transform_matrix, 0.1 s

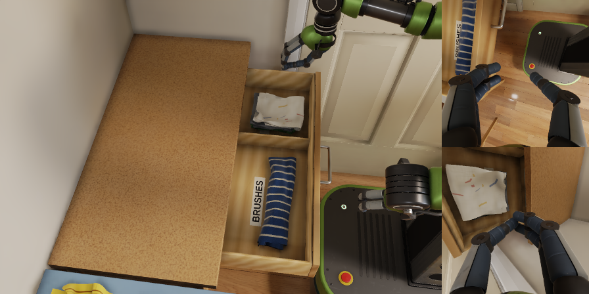R 421 -265 831, 61 10 -79, 79 0 61, 0, tips 0 -4 145, 12 4 146, -12 4 146. L 190 139 797, 25 -32 -92, -97 -11 -22, 48, tips 0 33 145, 12 -32 147, -12 -32 147. Base. Camera 463 633 1697, 10 -56 -82, -99 -14 -3
right matrix: -0.058 0.790 0.610 0.421 0.995 -0.005 0.102 -0.265 0.083 0.613 -0.786 0.831; gripper: 0.000; thumb: 0.000 -0.004 0.145; index: 0.012 0.004 0.146; middle: -0.012 0.004 0.146
left matrix: 0.031 -0.968 0.248 0.190 -0.942 -0.111 -0.317 0.139 0.334 -0.224 -0.915 0.797; gripper: 0.048; thumb: 0.000 0.033 0.145; index: 0.012 -0.032 0.147; middle: -0.012 -0.032 0.147
base: 0.000 0.000 0.000

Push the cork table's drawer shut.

right matrix: -0.059 0.788 0.613 0.421 0.995 -0.003 0.100 -0.264 0.081 0.615 -0.784 0.832; thumb: 0.000 -0.002 0.144; index: 0.012 0.003 0.146; middle: -0.012 0.003 0.146
left matrix: 0.026 -0.965 0.261 0.191 -0.944 -0.110 -0.310 0.138 0.328 -0.238 -0.914 0.797; gripper: 0.047; thumb: 0.000 0.031 0.145; index: 0.012 -0.030 0.147; middle: -0.012 -0.029 0.147
